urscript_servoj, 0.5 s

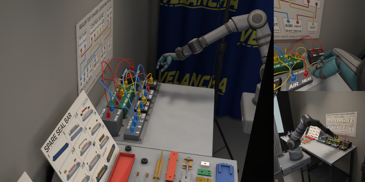R joints 61 33 57 109 -102 17 130, 601 -84 163, 46 39 -80, 69 -72 5, 15, tips 13 20 105, 13 59 105, 6 37 62. Torso joints 575. Base. Camera 387 1803 969, 16 -88 -44, -98 -19 3
servoj([1.0696, 0.5725, 1.0022, 1.8987, -1.7871, 0.2909, 2.2710])
rq_move(207)
set_thumb([0.013, 0.020, 0.105])
set_index([0.013, 0.059, 0.105])
set_middle([0.006, 0.037, 0.062])
set_torso([0.575])
set_base([0.000, 0.000, 0.0000])

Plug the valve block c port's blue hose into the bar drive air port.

servoj([1.1278, 0.9072, 1.2561, 1.6163, -1.1861, 0.4632, 1.0404])
rq_move(208)
